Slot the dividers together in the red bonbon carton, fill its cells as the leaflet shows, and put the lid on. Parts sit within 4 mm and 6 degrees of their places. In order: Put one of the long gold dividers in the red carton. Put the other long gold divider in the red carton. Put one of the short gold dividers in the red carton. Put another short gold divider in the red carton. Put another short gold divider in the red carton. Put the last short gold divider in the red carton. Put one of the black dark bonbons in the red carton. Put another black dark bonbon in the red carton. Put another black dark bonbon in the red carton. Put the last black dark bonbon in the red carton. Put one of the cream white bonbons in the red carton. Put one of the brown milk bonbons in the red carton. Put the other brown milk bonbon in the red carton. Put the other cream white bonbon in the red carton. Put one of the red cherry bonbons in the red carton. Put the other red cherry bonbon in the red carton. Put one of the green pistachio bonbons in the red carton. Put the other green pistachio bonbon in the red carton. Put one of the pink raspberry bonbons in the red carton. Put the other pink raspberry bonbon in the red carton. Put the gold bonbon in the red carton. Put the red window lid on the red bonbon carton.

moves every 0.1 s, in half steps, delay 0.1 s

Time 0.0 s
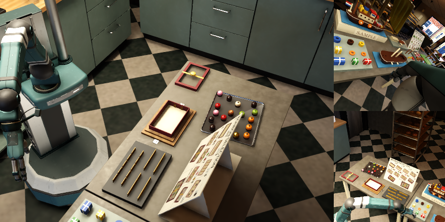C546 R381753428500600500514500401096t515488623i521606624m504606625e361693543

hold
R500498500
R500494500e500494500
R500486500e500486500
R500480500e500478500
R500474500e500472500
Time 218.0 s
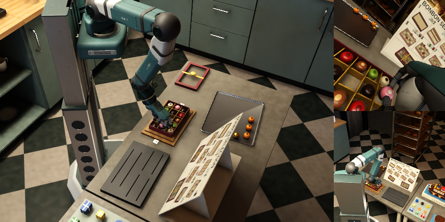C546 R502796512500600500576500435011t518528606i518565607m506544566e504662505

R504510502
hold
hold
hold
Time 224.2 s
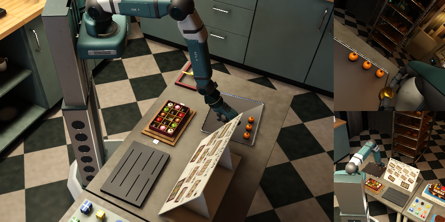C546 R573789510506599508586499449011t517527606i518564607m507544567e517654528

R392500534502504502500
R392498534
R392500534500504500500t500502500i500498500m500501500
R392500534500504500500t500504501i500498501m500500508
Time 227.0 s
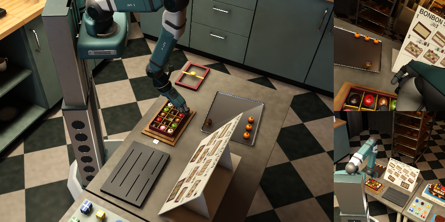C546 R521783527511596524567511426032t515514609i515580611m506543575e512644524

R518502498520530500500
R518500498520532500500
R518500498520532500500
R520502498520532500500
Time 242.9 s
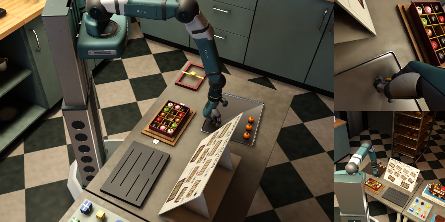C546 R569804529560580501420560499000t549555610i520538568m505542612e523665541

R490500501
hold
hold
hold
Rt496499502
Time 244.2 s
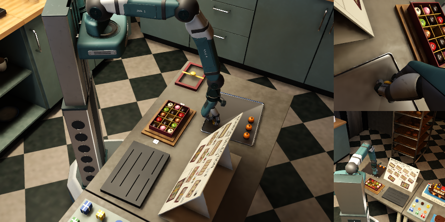C546 R568804529560580501420560499000t543553613i520538569m505542612e523664541

R500488500
R500474500t497500501
R500452500500496498500
R500442500498488496500
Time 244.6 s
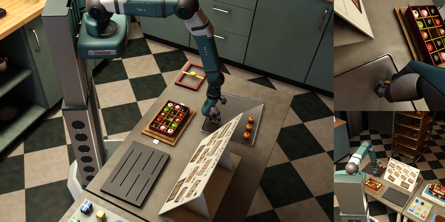C546 R568800529560580501420560499000t542551614i520538569m505543612e523662541

R504458498499476494500
R506486501497468492500
R506500501495464489500
R506502501495464489500
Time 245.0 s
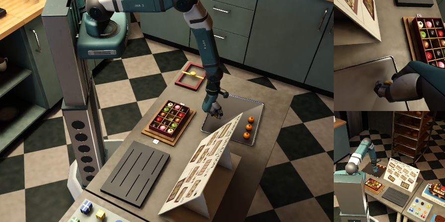C546 R569793529563577509424564486000t542551615i520538569m505543612e521654541

R506502501493464489500
R506502501493464489500
R508502501491464489500
R506502501491464489500
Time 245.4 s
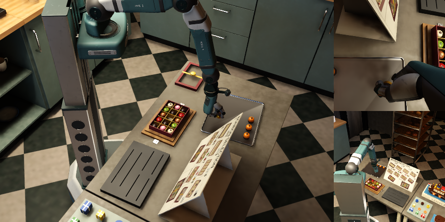C546 R570793530564572525439568461000t542551615i520538569m505543612e521654540

R506502501491464491500
R508502503489464491500
R508502503489466491500
R506502503489466491500
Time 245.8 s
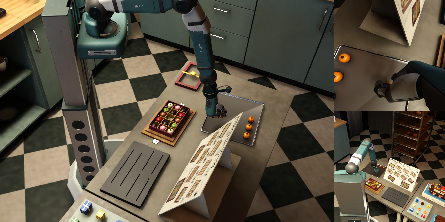C546 R572793531562570536455569443000t542551615i520538569m505543612e521654539

R506500501487466491500
R508500501487466491500
R508502503485466491500
R508502505485466493500
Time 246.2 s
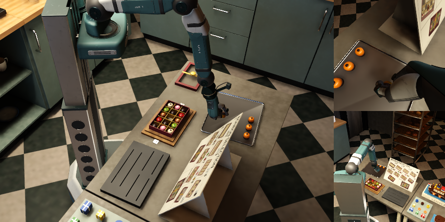C546 R573794532555570545479564426000t542551615i520538569m505543612e521655539

R510500503485466493500
R510500503483466492500
R508500503483466492500
R508500505483468492500
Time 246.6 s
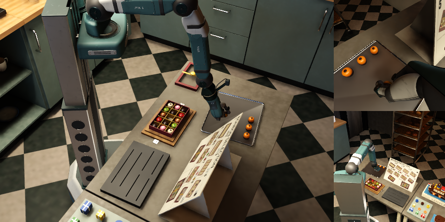C546 R575794532548573549500556417000t542551615i520538569m505543612e521657538

R508500505483468492500
R508500505480468494500
R510500505480468494500
R510500505480468494500
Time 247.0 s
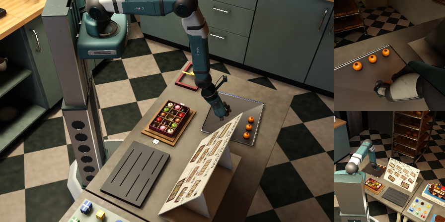C546 R576794533538578550526543413000t542551615i520538569m505543612e521658538

R510500505478468494500
R507500507479468492500
R507500507478470494500
R508500505478470494500
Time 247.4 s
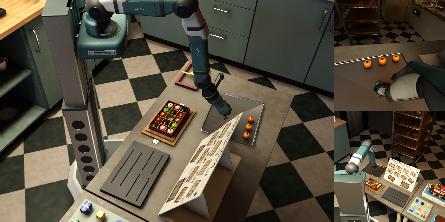C546 R578794534531583546546529416000t542551615i520538569m505543612e522659539

R508500505478470494500
R507500507476470494500
R507500507476470494500
R507500507476472494500
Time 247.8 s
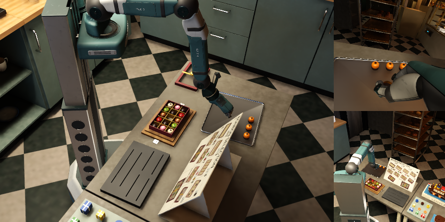C546 R579795535525590537567511427000t542551615i520538569m505543612e522660540

R507500509476472494500
R507500509476472496500
R507500507474472496500
R507500507474472494500
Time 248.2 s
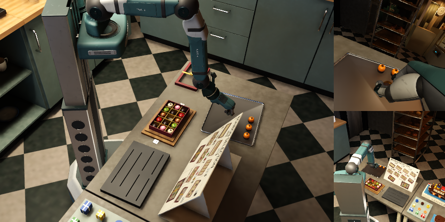C546 R580795536522594526580498440000t542551615i520538569m505543612e523662541

R505502509474472494500
R505502509472472495500
R505502509472474495500
R505500509474476494500
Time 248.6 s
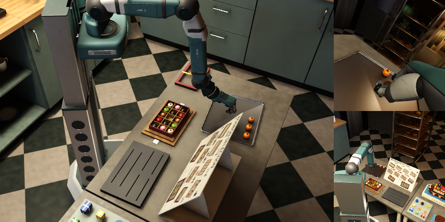C546 R582795537522597509591483463000t542551615i520538569m505543612e523664543

R505502507476478494500
R505506507478482496500
R504518504486488499500
R502528502494494499500
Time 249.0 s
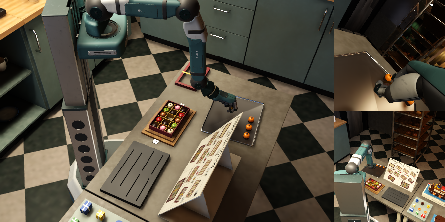C546 R583796538525597497595475481000t542551615i520538569m505543612e524666545

R500534500
R500534500
R498528500
R500520500
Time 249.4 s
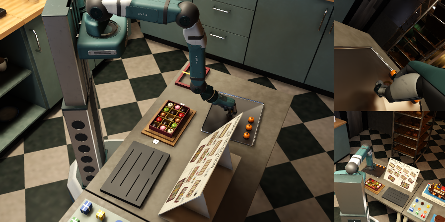C546 R583803538525597496595474482000t542551615i520538569m505543612e524673545

R500512500
hold
hold
hold
Rt500506498
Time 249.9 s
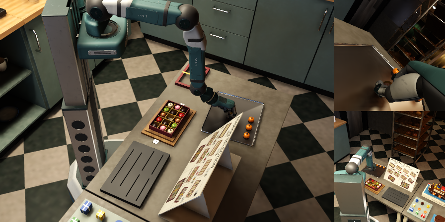C546 R583806538525597496595474482000t542551615i520538569m505543612e524676545

hold
hold
Rt500505498
Rt500503499
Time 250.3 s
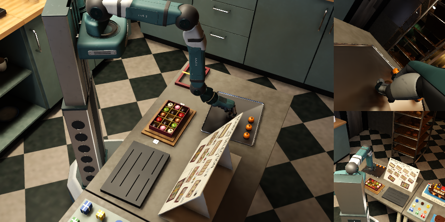C546 R583806538525597496595474482000t542555613i520538568m505542612e524676545

Rt500501500
Rt500499500
hold
Rt500499500
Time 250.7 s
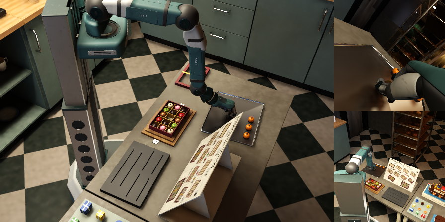C546 R583806538525597496595474482000t543556613i520538568m505542612e524676545

hold
Rt500501500
hold
Rt504505496
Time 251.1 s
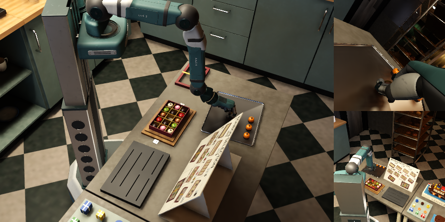C546 R583805538525597496595474482000t543555613i520538568m505542612e524676545

hold
Rt504504497
R498500498500500502500t502503497
R498500496499500506500
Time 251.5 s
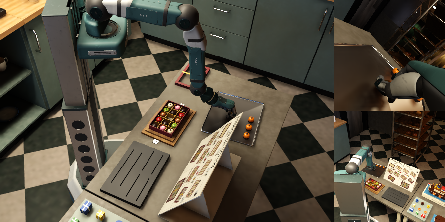C546 R583806538525597496595474482000t547559610i520538568m505542612e524676545

R500498496503500514500
R502496498506500525500
R502496498507500533500
R502496498507500537500
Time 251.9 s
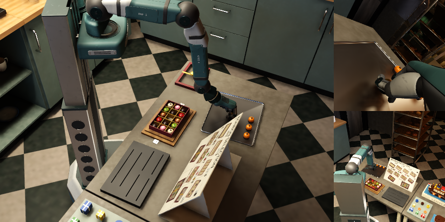C546 R583805537515599497597485482000t548561608i520538568m505542612e524673544

R504494498507500537500
R504496500508500539500
R504496500508500539500
R504496498507500537500
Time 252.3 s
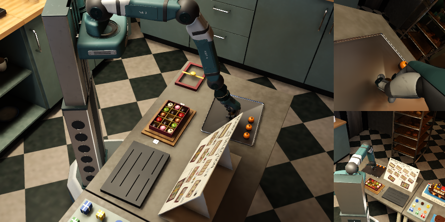C546 R582805537484599503597516482000t548561608i520538569m505542612e524669544

R504496498507500537500
R502498498508500539500
R502500500508500539500
R504500500507500535500
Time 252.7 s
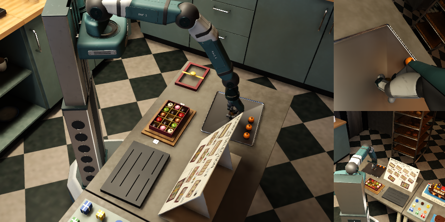C546 R582804537457590508588544483000t548561608i520538568m505542612e524674544

R502500500505500529500
R500498498504500520500
hold
R500500500
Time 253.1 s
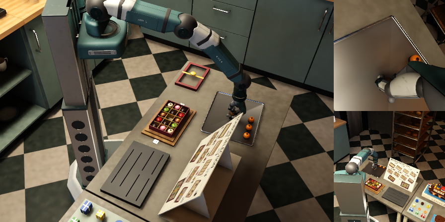C546 R582803537441580511579560485000t548561608i520538568m505542612e523686545

R500500502500500502500
hold
R500500500500500500500
hold
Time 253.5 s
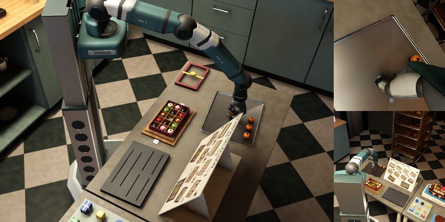C546 R582803538441580511578560485000t548561608i520538568m505542612e523687545

hold
R504502498t500498501
R508504497
R506502497
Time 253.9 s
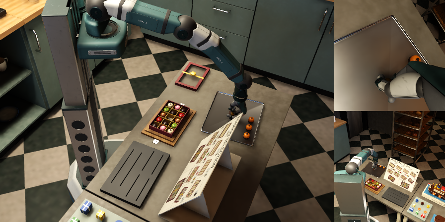C546 R582803537441580511578560485000t548561608i520538568m505542612e523687545

hold
hold
hold
Rt496499501
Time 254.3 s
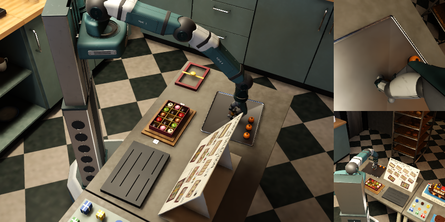C546 R583804537441580511578560485000t548559608i520538569m505542612e523689545

hold
Rt496500501
Rt496501501
Rt496501501
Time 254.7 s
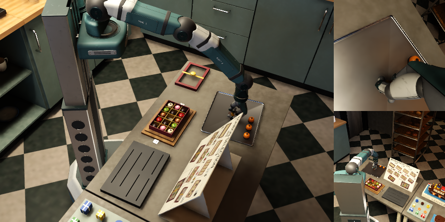C546 R583804537441580511579560485000t544558610i520538569m505542612e523689545

Rt496500501
Rt496499501
Rt496497502
hold
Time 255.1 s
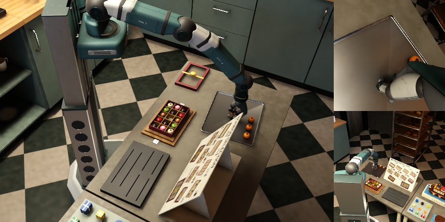C546 R583804537441580511579560485000t542558610i520538569m505542612e523689545

hold
R500490500t497500500
R500478500500500498500t497502500
R502468500499500492500
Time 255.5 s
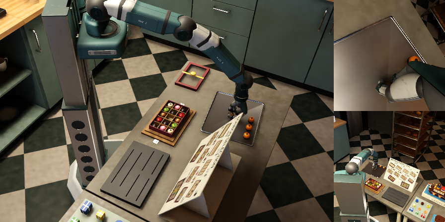C546 R583802537441580511579560485000t540556612i520538569m505542612e523688545

R500466500496500484500
R498476500494500473500
R496490502493500467500
R496498502493500465500
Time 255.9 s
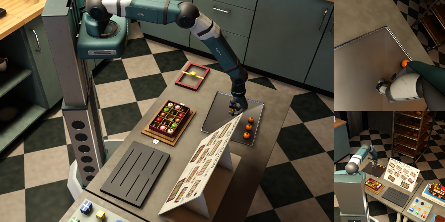C546 R584797537454588509587547484000t540557612i520538569m505543612e524673544

R498500502493500463500
R498500502493500463500
R498500502493500463500
R498500502493500463500
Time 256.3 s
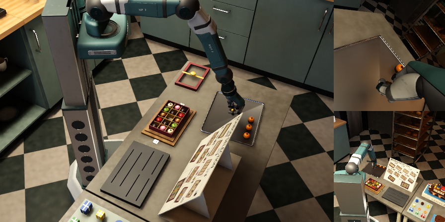C546 R584797537479598504596521482000t540557612i520538569m505543612e524664545

R496502502493500463500
R496504502493500463500
R498504500491500463500
R498502500491500463500
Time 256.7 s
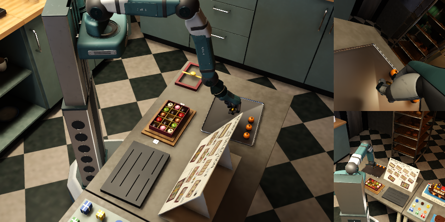C546 R584798537506600499598494481000t540557612i520538569m505543612e524663545

R498502502493500463500
R498504502493500463500
R498506502493500463500
R498506502491500463500
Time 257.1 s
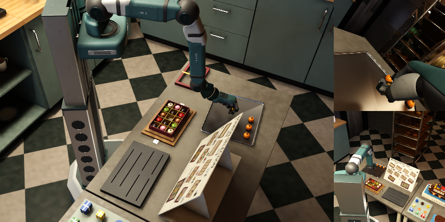C546 R585798537533594494593467483000t540557612i520538569m505543612e524670545

R498506502491500463500
R498508502493500467500
R498512500496500474500
R500522500498500484500
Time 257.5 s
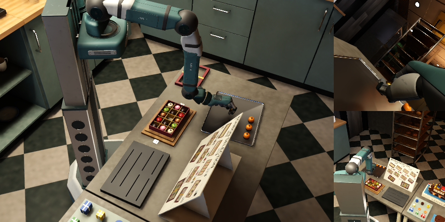C546 R585799537555583490582444485000t540557612i520538569m505543612e524682545

R500528500
R500526500
R500520500
R500512500500500498500
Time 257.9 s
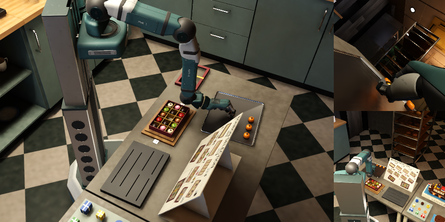C546 R585804537559580489579440485000t540557612i520538569m505543612e523690545

hold
hold
hold
Rt500502499
hold
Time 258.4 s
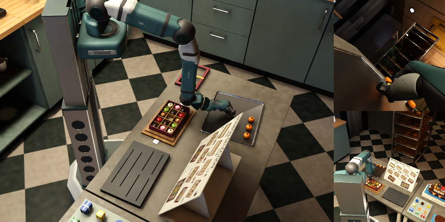C546 R585805537559580489578440485000t540557612i520538569m505543612e522692545

hold
Rt500501500
hold
hold
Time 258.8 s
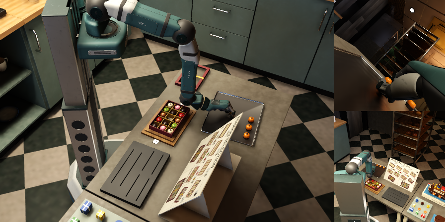C546 R585805537559580489578440485000t541558611i520538568m505542612e522692545

hold
hold
Rt500499500
Rt500498501
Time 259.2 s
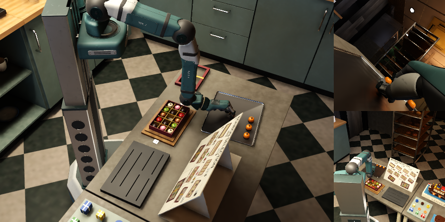C546 R585805537559580489578440485000t542557612i520538568m505542612e522692545

Rt500499500
Rt500501500
hold
Rt504505496
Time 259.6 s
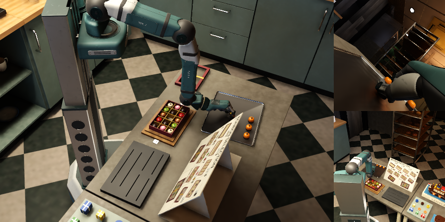C546 R585805537559580489578440485000t542556612i520538569m505542612e522692545

hold
R500498500t504504496
R496492500t503502498
R490484501
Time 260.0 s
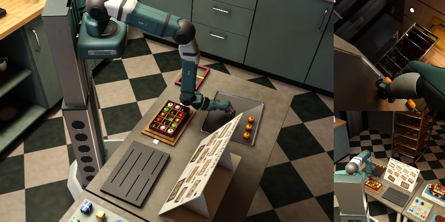C546 R585805537559580489578440485000t546560608i520538569m505542612e522692545

R486476503
R484472502
R486472503500500504500
R492474503501500510500
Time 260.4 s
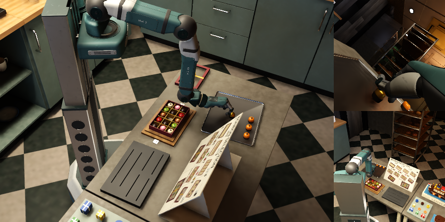C546 R582800538559580489579440485000t548561608i520538568m505542612e523687545

R502478504504500520500
R510482503505500529500
R512482501507500535500
R514480501507498537500
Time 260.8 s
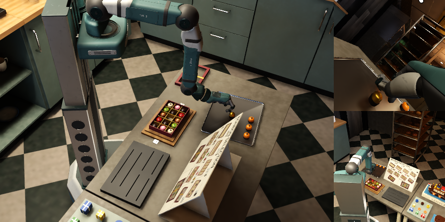C546 R582795538545589492587454484000t548561608i520538568m505542612e524676545

R516480503506498539500
R516482503506500539500
R518482502507500537500
R516484501507500535500
